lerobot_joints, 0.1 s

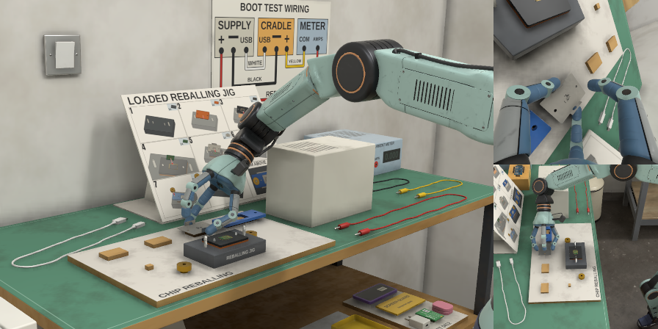R joints 27 68 45 50 76 -58, 649 -143 40, 22 67 -71, 93 6 35, 52, tips 0 -36 147, 26 15 145, -31 20 147. Torso joints 287. Camera -38 959 445, 45 -87 -22, -88 -47 2
{"j1.pos": 26.7, "j2.pos": 68.1, "j3.pos": 45.5, "j4.pos": 49.5, "j5.pos": 75.8, "j6.pos": -58.1, "grip.pos": 37, "thumb_x.pos": 0.0, "thumb_y.pos": -35.6, "thumb_z.pos": 146.6, "index_x.pos": 25.8, "index_y.pos": 14.5, "index_z.pos": 145.4, "middle_x.pos": -31.0, "middle_y.pos": 20.1, "middle_z.pos": 146.8, "t1.pos": 287.4}

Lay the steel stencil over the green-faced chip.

{"j1.pos": 26.7, "j2.pos": 68.1, "j3.pos": 45.5, "j4.pos": 49.5, "j5.pos": 75.8, "j6.pos": -58.1, "grip.pos": 26, "thumb_x.pos": 0.0, "thumb_y.pos": -29.9, "thumb_z.pos": 145.5, "index_x.pos": 25.2, "index_y.pos": 14.0, "index_z.pos": 145.3, "middle_x.pos": -25.8, "middle_y.pos": 13.0, "middle_z.pos": 145.5, "t1.pos": 287.4}
